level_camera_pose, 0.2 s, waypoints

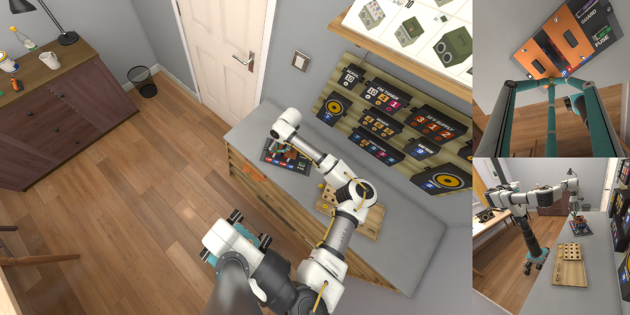R 221 942 459, 0 100 0, 0 0 -100, 8, tips 0 -10 199, 9 5 199, -8 6 199. Base. Camera 1045, 0 92 40, 100 0 0
R555735365500600500500500400008t500500500i500500500m500500500 B500500500

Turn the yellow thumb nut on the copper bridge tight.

R555736365500600500435500424000t500504498i494497498m505496498 B500501500
